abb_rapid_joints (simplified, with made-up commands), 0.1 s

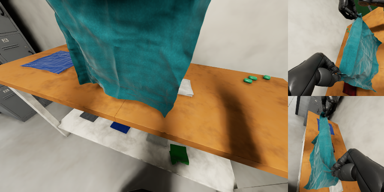R joints 155 27 -68 72 108 -109 32, 406 -111 1284, 2 1 -100, 88 47 3, 0, tips 13 41 125, 21 51 126, 1 50 126, -13 47 122, -27 49 109. L joints 151 8 -72 3 116 -110 -57, 553 167 1293, 23 -12 -97, -23 96 -18, 0, tips 16 -41 125, 21 -51 126, 3 -46 125, -12 -47 121, -27 -49 110. Torso joints 137. Head -10 30. Camera 204 -16 1213, 71 -15 -69, -16 -99 4
T_ROB_R: MoveAbsJ [155.2,27.2,-68.0,71.8,107.8,-108.6,31.6], v10, fine, tool0;
T_ROB_R: g_MoveTo 0.0;
T_ROB_R: Set_thumb [12.6,40.7,125.5];
T_ROB_R: Set_index [21.3,50.7,125.7];
T_ROB_R: Set_middle [1.3,50.3,126.4];
T_ROB_R: Set_ring [-12.6,46.9,121.8];
T_ROB_R: Set_little [-27.1,48.9,109.2];
T_ROB_L: MoveAbsJ [151.5,7.8,-72.1,2.8,115.7,-110.1,-57.1], v10, fine, tool0;
T_ROB_L: g_MoveTo 0.0;
T_ROB_L: Set_thumb [15.5,-40.7,124.7];
T_ROB_L: Set_index [21.5,-51.1,125.9];
T_ROB_L: Set_middle [3.2,-46.2,125.3];
T_ROB_L: Set_ring [-12.4,-46.8,121.4];
T_ROB_L: Set_little [-27.2,-49.3,109.6];
Set_torso [136.6];
Set_head [-9.8,29.7];

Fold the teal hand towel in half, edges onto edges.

T_ROB_R: Set_thumb [19.1,77.9,107.6];
T_ROB_R: Set_index [18.9,30.5,116.8];
T_ROB_R: Set_middle [4.7,38.7,120.4];
T_ROB_R: Set_ring [-12.6,47.2,121.8];
T_ROB_R: Set_little [-27.5,49.7,109.2];
T_ROB_L: MoveAbsJ [151.4,7.9,-72.1,3.0,115.7,-110.1,-57.1], v10, fine, tool0;
T_ROB_L: Set_thumb [19.3,-74.2,107.1];
T_ROB_L: Set_index [18.8,-29.8,115.5];
T_ROB_L: Set_middle [5.1,-37.4,120.2];
T_ROB_L: Set_ring [-12.4,-46.7,121.4];
T_ROB_L: Set_little [-27.3,-49.2,109.6];
Set_head [-9.9,29.8];
